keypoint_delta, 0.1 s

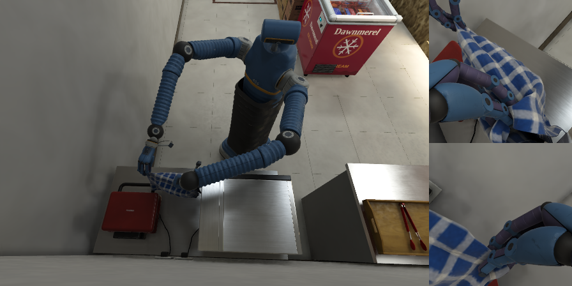R -366 1067 391, -17 85 -49, -26 -52 -81, 2, tips 16 27 145, 22 45 143, 5 43 143, -11 42 138. L -140 1085 336, 27 96 8, 94 -25 -23, 0, tips 11 -38 144, 26 -46 143, 3 -50 146, -11 -44 138. Camera 2267, 0 88 48, 100 0 0

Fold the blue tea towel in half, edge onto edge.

R500500500499497497501502504t502533496i496482491m500490494r500500499 L501500500504499499495501501t506467493i492517491m502517490r500502499
